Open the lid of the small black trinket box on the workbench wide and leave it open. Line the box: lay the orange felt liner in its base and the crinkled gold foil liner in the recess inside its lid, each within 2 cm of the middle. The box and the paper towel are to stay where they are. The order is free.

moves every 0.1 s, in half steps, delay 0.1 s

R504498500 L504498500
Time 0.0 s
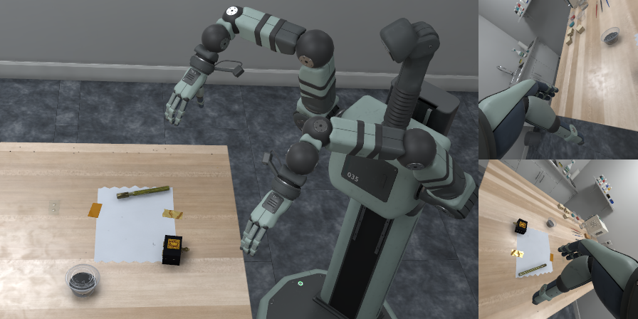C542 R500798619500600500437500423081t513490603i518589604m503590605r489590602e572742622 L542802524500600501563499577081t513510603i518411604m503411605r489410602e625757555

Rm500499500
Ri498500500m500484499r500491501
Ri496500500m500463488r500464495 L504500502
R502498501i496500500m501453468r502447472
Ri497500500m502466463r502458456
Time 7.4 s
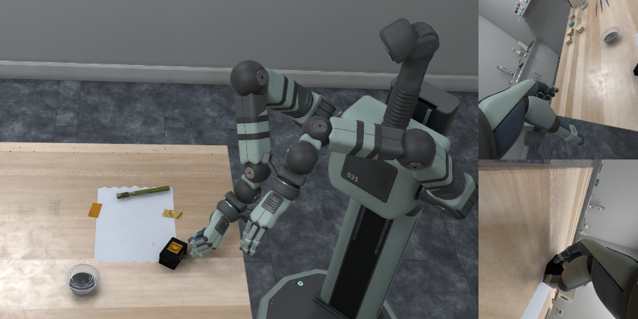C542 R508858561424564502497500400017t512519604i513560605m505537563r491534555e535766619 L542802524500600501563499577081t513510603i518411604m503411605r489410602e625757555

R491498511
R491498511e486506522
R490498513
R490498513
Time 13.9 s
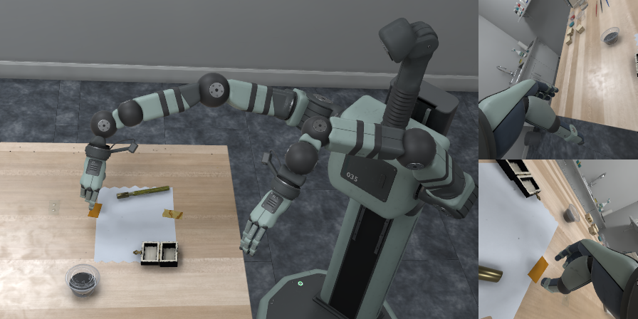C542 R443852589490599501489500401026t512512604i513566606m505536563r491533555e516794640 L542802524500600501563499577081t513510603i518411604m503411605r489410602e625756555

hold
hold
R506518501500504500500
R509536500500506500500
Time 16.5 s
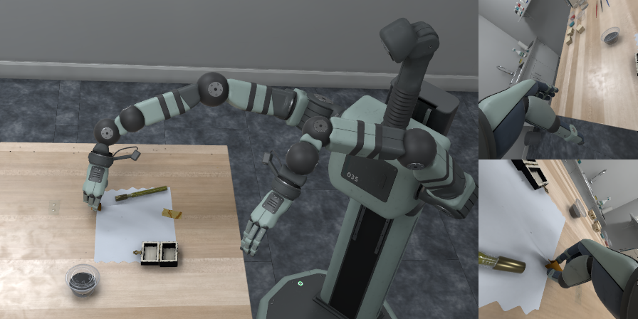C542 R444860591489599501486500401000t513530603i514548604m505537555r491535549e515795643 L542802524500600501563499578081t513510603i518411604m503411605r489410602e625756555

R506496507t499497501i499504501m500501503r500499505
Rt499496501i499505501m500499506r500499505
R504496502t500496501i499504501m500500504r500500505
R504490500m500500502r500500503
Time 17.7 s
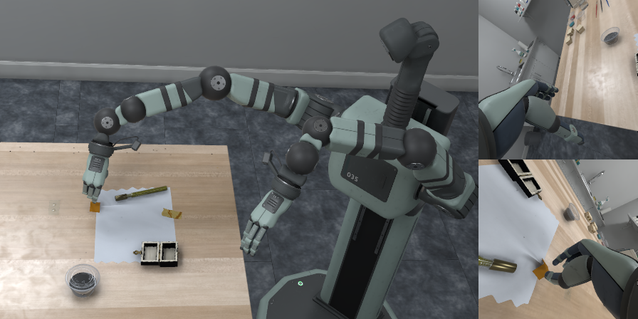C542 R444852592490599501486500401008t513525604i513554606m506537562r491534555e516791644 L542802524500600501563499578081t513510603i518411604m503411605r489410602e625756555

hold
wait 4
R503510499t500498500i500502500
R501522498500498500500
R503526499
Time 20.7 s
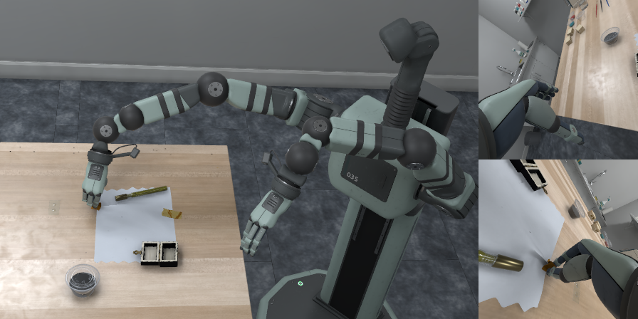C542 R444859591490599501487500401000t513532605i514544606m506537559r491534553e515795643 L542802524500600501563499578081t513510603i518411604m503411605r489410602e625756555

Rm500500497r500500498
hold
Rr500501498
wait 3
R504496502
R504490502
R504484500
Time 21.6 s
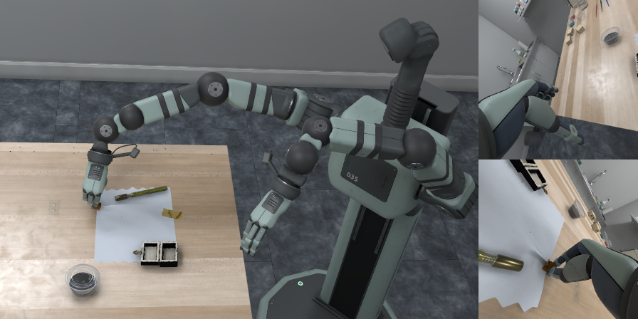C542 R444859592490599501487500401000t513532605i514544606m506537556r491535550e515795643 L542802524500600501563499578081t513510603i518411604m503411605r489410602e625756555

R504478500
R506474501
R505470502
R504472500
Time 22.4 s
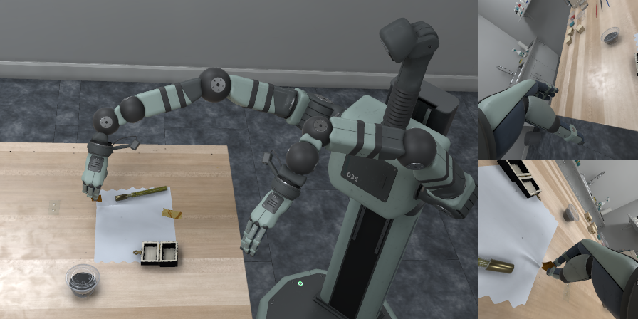C542 R444851591490599501487500401000t513532605i514544606m506537556r491535550e516791643 L542802524500600501563499578081t513510603i518411604m503411605r489410602e625756555

R525494483500498500500
R550490463499496497500
R574486443500494496500e511468505
R590486431500492496500
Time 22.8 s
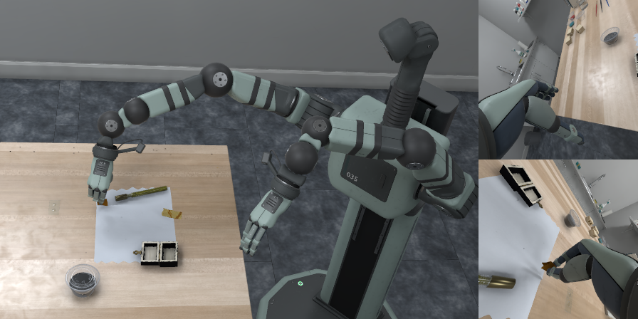C542 R450851587491600501489500401000t513532605i514544606m506537556r491535550e517788644 L542802524500600501563499577081t513510603i518411604m503411605r489410602e625756555

R598486424500492496500
R596488423501492494500
R596488423499490493500
R596490425499490493500
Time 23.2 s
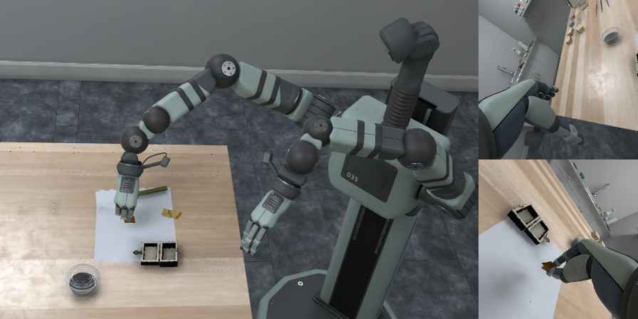C542 R470848570495600501495501400000t513532605i514544606m506537556r491535550e520780644 L542802524500600501563499578081t513510603i518411604m503411605r489410602e625757555

R595492426499492493500
R589496430500494496500
R569498445500494496500
R547498464e500504480
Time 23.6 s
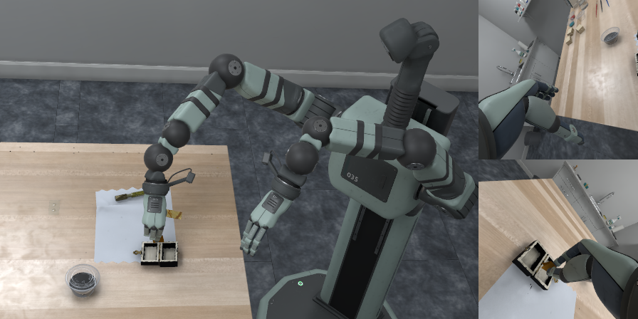C542 R488847555498600500501500400000t513532605i514544606m506537556r491535550e523776638 L542802524500600501563499578081t513510603i518411604m503411605r489410602e625757555

R524498485
hold
hold
R503498499500498500500
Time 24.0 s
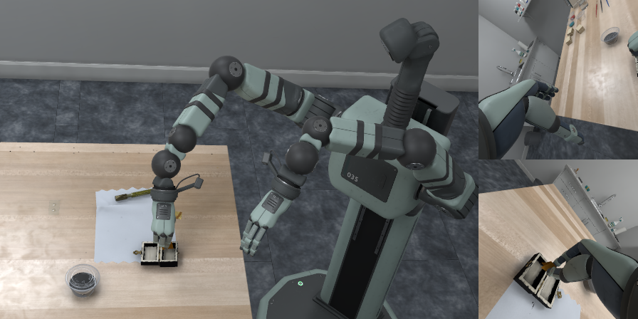C542 R492847552500600500502500400000t513532605i514544606m506537556r491535550e523776636 L542802524500600501563499578081t513510603i518411604m503411605r489410602e625756555

hold
R504498500
R505500502
R509512509t500508498
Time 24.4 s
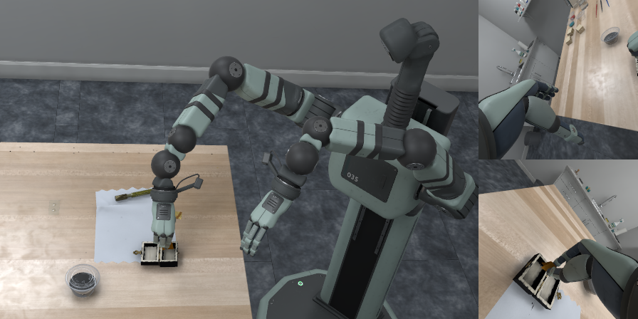C542 R493848552500600500503500400000t513532605i514544606m506537556r491535550e523776636 L542802524500600501563499578081t513510603i518411604m503411605r489410602e625756555

R514524513500498500500i501493498
R512530512t500507498
R507528508r500500501
R505526502t501508498m500500501
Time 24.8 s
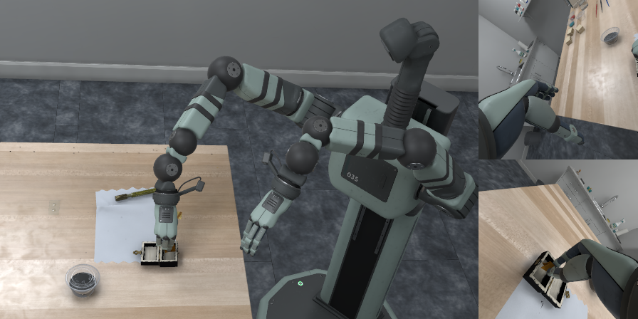C542 R494853554500600500504500400000t512532605i514544606m506537556r491535550e522777637 L542802524500600501563499578081t513510603i518411604m503411605r489410602e625756555

R504522500t501508498
R503514499t500504498i500498499m500500502r500500501
Rt500497499i499506500m500500504r500499503
Rt500492499i499512500m500500505r500499504
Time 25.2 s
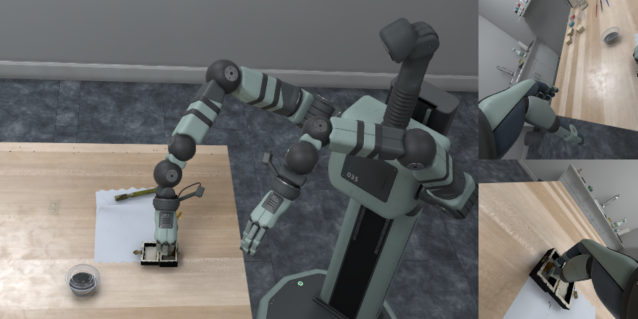C542 R494857554500600500504500400000t512531605i514543605m506537558r491535551e521780637 L542802524500600501563499578081t513510603i518411604m503411605r489410602e625756555

Rt501492499i499514499r500499504
Rt500494500i499509499
hold
hold
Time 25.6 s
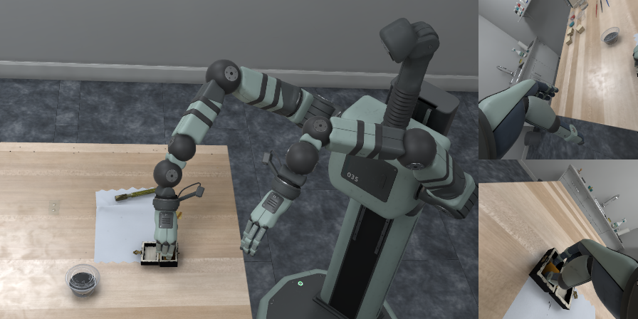C542 R494857554500600500504500400010t513523604i513555605m506537562r491534555e521780637 L542802524500600501563499578081t513510603i518411604m503411605r489410602e625756555

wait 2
R502496501
R502490501
R504482502
R504476502
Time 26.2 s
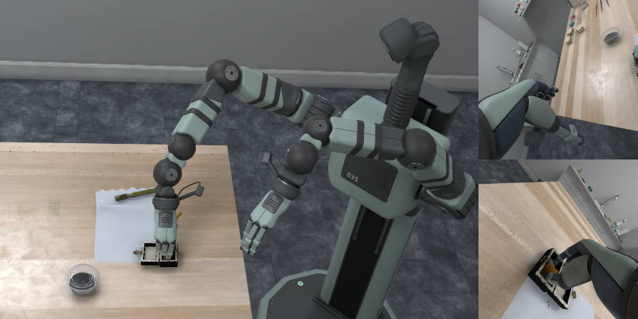C542 R494855554500600500504500400011t512523605i512556605m506537562r491534555e521779637 L542802524500600501563499578081t513510603i518411604m503411605r489410602e625756555

R504474500t500503500i500498500
R503476499t500507500i500495500
R503480499i500495500
Rt500506500i501494500
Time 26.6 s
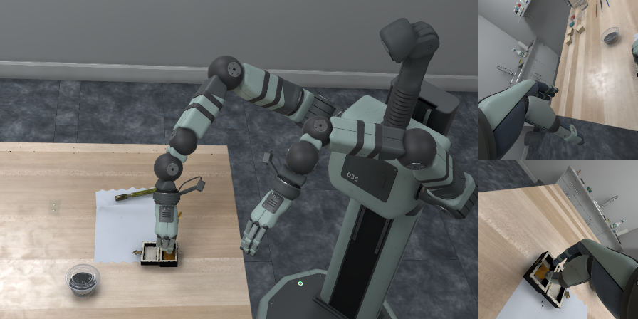C542 R494851554500600500504500400005t512527605i513553606m506537562r491534555e522777637 L542802524500600501563499578081t513510603i518411604m503411605r489410602e625756555

Rt500505500i501494500
R504498502t500505500i501494500
Rt500506500i501494500
R504500502t500503499i500497499
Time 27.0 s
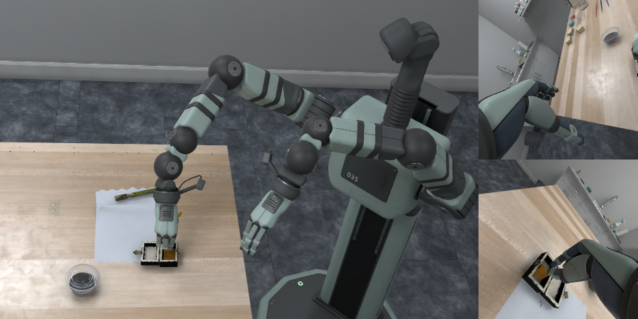C542 R494850554500600500504500400000t513533605i514546606m506537562r491534555e522776637 L542802524500600501563499578081t513510603i518411604m503411605r489410602e625756555

R506512501t501506498i501494498m500500499r500500499
R508524501i501494498m500500497r500500498
R506526501r500500497
R504522502t500505499m500500497
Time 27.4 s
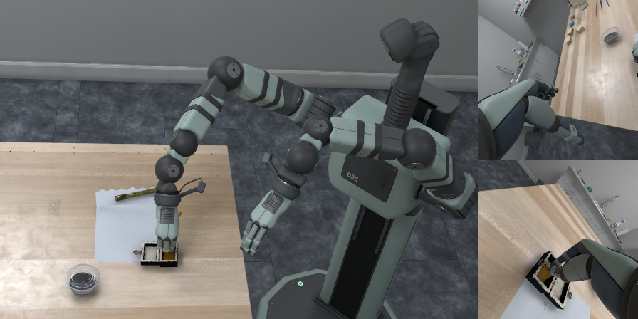C542 R495854554500600500504500400000t513535604i514544605m506537560r491534554e522777637 L542802524500600501563499578081t513510603i518411604m503411605r489410602e625756555

R504518502r500501498
R504514502
R504508500m500500499r500501499
R503502499
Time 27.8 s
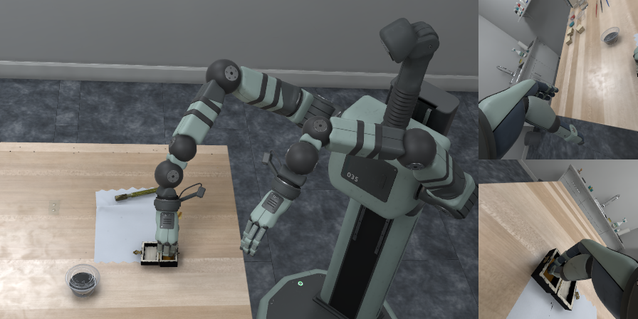C542 R495858554500600500504500400000t512535605i514544606m506537558r491535552e521779637 L542802524500600501563499578081t513510603i518411604m503411605r489410602e625756555

R503490499
R502474501
R504458502
R504454502
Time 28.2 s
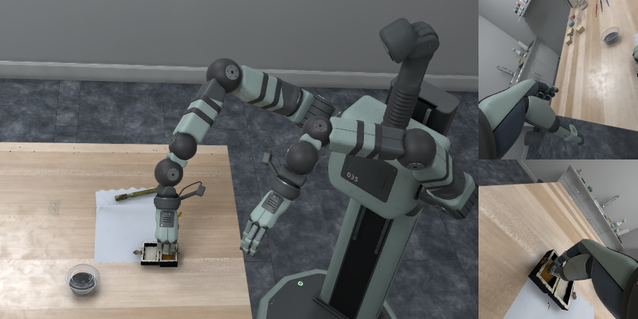C542 R495855554500600500504500400000t512535605i514544606m506537557r491535551e521779637 L542802524500600501563499578081t513510603i518411604m503411605r489410602e625756555

R504468500
hold
R502498501
hold
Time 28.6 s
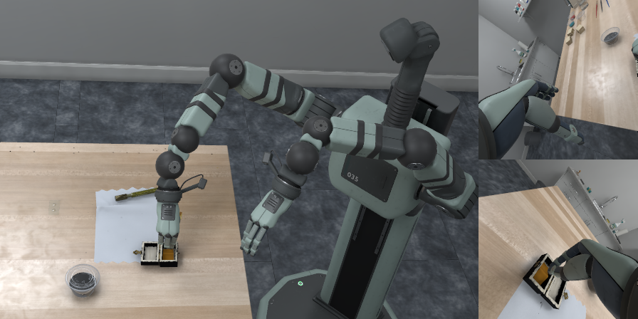C542 R495850554500600500504500400000t512535605i514544606m506537557r491535551e523776638 L542802524500600501563499578081t513510603i518411604m503411605r489410602e625756555

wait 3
R502498501
Rt501504498
Ri501496499
hold
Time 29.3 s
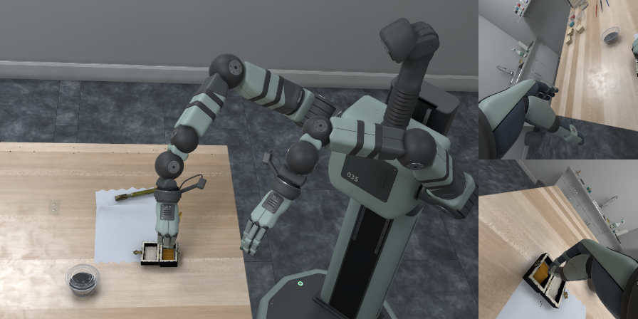C542 R495850554500600500504500400000t513535604i514544606m506537557r491535551e523776638 L542802524500600501563499578081t513510603i518411604m503411605r489410602e625756555

hold
R502512495
R503528488
R502532490
R503526497
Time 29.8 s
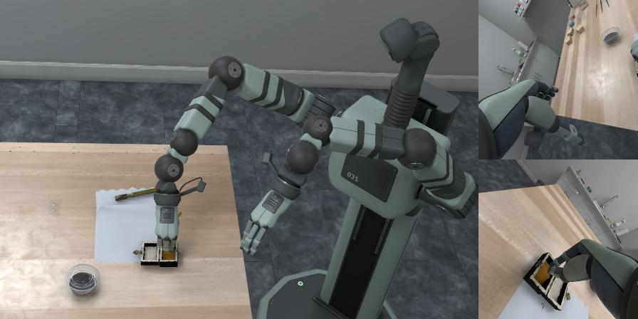C542 R495853553500600500504500400000t513535604i515544606m506537557r491535551e522777636 L542802524500600501563499578081t513510603i518411604m503411605r489410602e625756555

R504518502
R504514502
R504508502
hold
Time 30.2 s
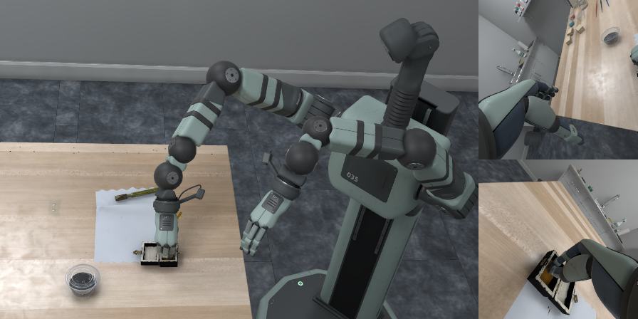C542 R495858552500600500504500400000t513535604i515544606m506537557r491535551e521780635 L542802524500600501563499577081t513510603i518411604m503411605r489410602e625756555

R502488501i500495498
R502474501t500505499
R504458500
R504450500
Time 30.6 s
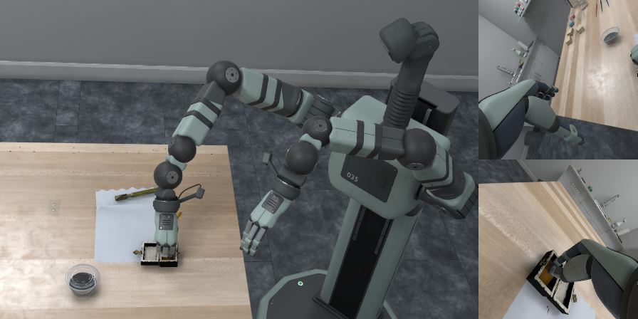C542 R495856552500600500504500400000t512535604i514543605m506537557r491535551e522779635 L542802524500600501563499578081t513510603i518411604m503411605r489410602e625756555

R504464500e502494505
Re499504502
R502498501
hold
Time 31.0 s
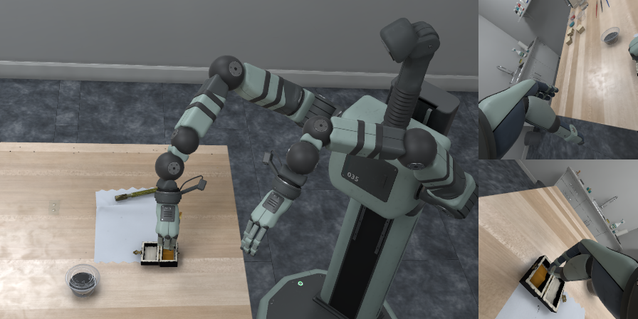C542 R495849552500600500504500400000t512535605i514544605m506537557r491535551e523776637 L543802524500600501563499578081t513510603i518411604m503411605r489410602e625756555

hold
hold
R504498515499486502500t501503499i501497499
R503498532499470502500t501498499i500502500m500500502r500499502
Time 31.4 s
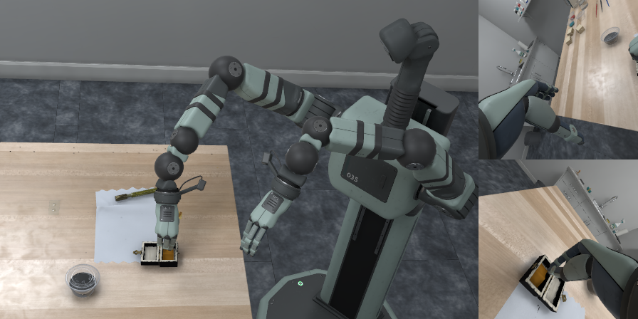C542 R495849552500600500504500400000t512535605i514544605m506537557r491535551e523776637 L542802524500600501563499578081t513510603i518411604m503411605r489410602e625757555

R502498554500450500500t500492500i499508500m500500504r500499504
R502498569500434500500t500490500i498509500m500500505
R501500580500422500500i499507500
R502502582500414500500t500497500
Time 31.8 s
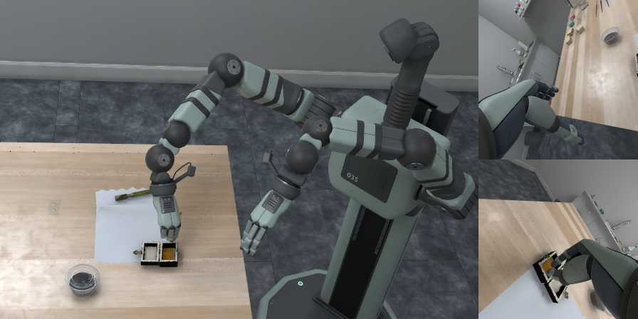C542 R495849564499600500543500410004t512527605i513551605m506537562r491534555e522777641 L542802524500600501563499578081t513510603i518411604m503411605r489410602e625757555

R503504585500410500500
R503506585501412498500
R505506577501422498500
R505508566500436500500
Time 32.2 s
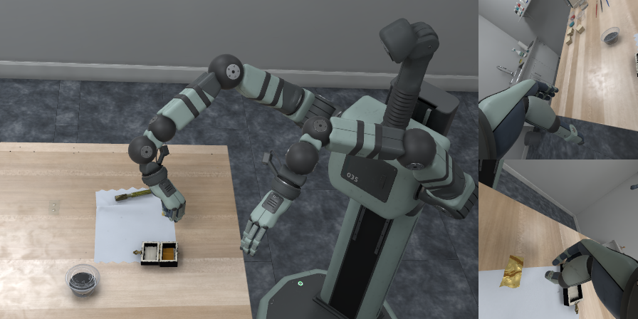C542 R495850580500600500584500446007t512526604i513553605m506537563r491534555e522777638 L542802524500600501563499578081t513510603i518411604m503411605r489410602e625757555

R505506548500454500500
R504502530502470501500
R502500514502484501500
hold
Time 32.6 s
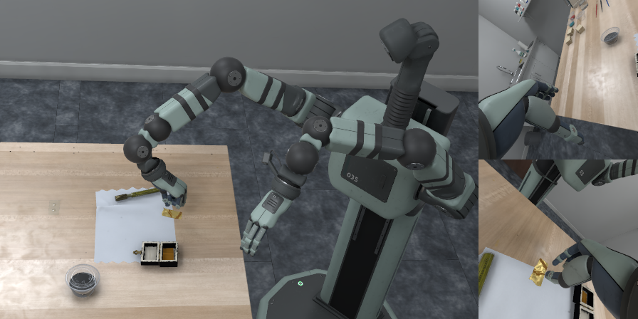C542 R495852590500600500598500480006t512526604i513553605m506537563r491534555e524775634 L542802524500600501563499578081t513510603i518411604m503411605r489410602e625757555

R504500502
hold
R504500502500500500500
R504516500500492500500
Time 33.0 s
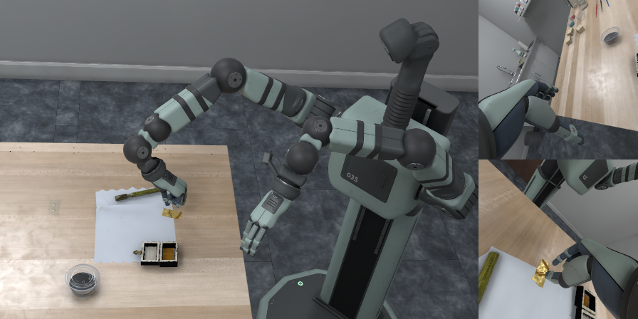C542 R495852591500600500598500482006t512526604i513553605m506537563r491534555e524775633 L542802524500600501563499578081t513510603i518411604m503411605r489410602e625757555

R503532499500484500500
R503532499500486500500
R503520499
R504514502
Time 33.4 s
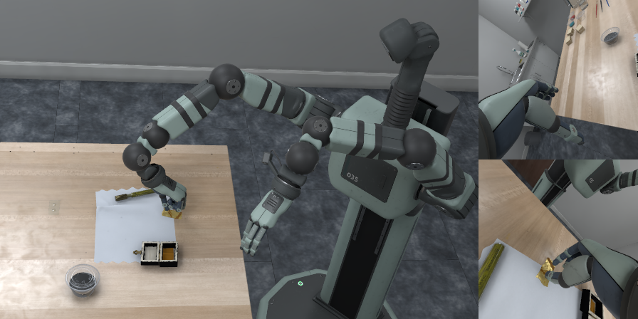C542 R495858591500600500600500490006t512526604i513553605m506537563r491534555e523779630 L542802524500600501563499578081t513510603i518411604m503411605r489410602e625757555

R504510502
R504506502
hold
hold
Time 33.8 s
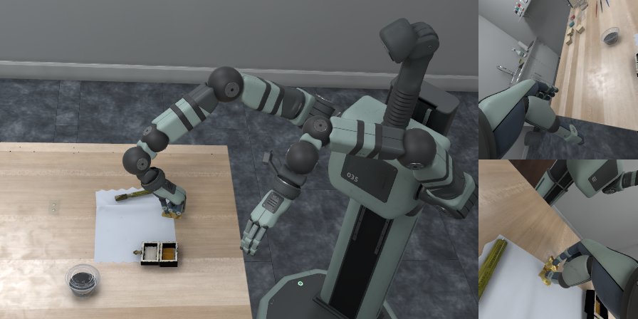C542 R495860591500600500600500491006t512526604i513553605m506537563r491534555e522780629 L542802524500600501563499577081t513510603i518411604m503411605r489410602e625757555

R504502502
R504504502t501502500i500498500
R502504501t500504499i500496499m500500499
R499504502t501506498i501494498m500500497r500500498
R499504502t501506499
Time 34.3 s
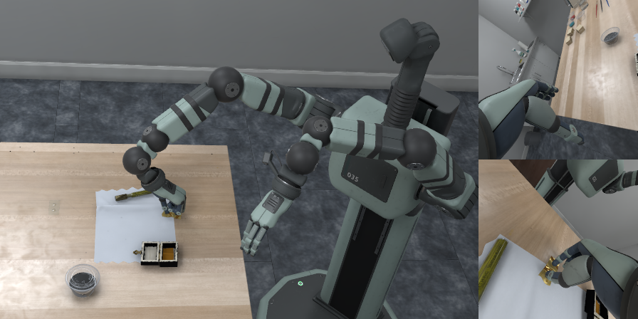C542 R495860591500600500600500491004t512527604i513550605m506537562r491534555e522780629 L543802524500600501563499578081t513510603i518411604m503411605r489410602e625757555

R499502502m500500497r500500498
Rm500500497r500500498
Rr500500498
Rm500500497r500500498
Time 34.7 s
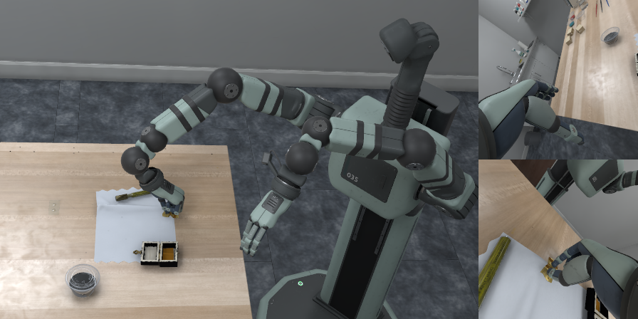C542 R494860591500600500600500491000t513531604i514547604m506537558r491534552e522780629 L542802524500600501563499578081t513510603i518411604m503411605r489410602e625757555

Ri500499500r500501498
hold
R504500502
R504498502
hold
Rm500500501
R504500500
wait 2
Ri500501501
R504498502r500500501
hold
R504494502t500501500i500499500
